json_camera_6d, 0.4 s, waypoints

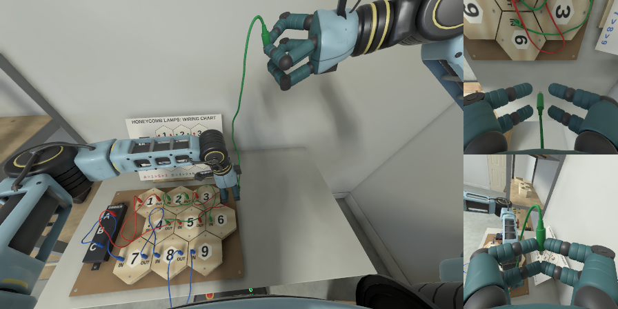R 51 -169 273, -93 4 37, 12 -91 41, 5, tips 18 -10 107, 19 11 107, -19 5 107, -19 -5 107. L 2 119 541, 22 62 76, -9 -76 64, 19, tips 19 17 109, 19 -18 109, -19 -18 109, -19 18 109. Base. Head -5 48. Camera 670, 0 -67 -74
{"right": {"position": [0.051, -0.169, 0.273], "rotation": [-0.349, -0.423, -0.836, 0.125, -0.905, 0.406], "gripper": 0.005, "thumb": [0.018, -0.010, 0.107], "index": [0.019, 0.011, 0.107], "middle": [-0.019, 0.005, 0.107], "ring": [-0.019, -0.005, 0.107]}, "left": {"position": [0.002, 0.119, 0.541], "rotation": [-0.971, 0.210, 0.111, -0.091, -0.759, 0.644], "gripper": 0.019, "thumb": [0.019, 0.017, 0.109], "index": [0.019, -0.018, 0.109], "middle": [-0.019, -0.018, 0.109], "ring": [-0.019, 0.018, 0.109]}, "base": [0.000, 0.000, 0.000], "head": [-0.087, 0.837]}

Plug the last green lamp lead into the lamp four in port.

{"right": {"position": [0.051, -0.169, 0.273], "rotation": [-0.350, -0.423, -0.836, 0.125, -0.905, 0.407], "gripper": 0.000, "thumb": [0.018, -0.004, 0.104], "index": [0.019, 0.001, 0.100], "middle": [-0.019, -0.004, 0.099], "ring": [-0.019, 0.004, 0.099]}, "left": {"position": [0.011, 0.119, 0.541], "rotation": [-0.971, 0.211, 0.112, -0.091, -0.760, 0.644], "gripper": 0.004, "thumb": [0.019, 0.009, 0.109], "index": [0.019, -0.010, 0.109], "middle": [-0.019, -0.010, 0.109], "ring": [-0.019, 0.010, 0.109]}, "base": [0.000, 0.000, 0.000], "head": [-0.087, 0.837]}
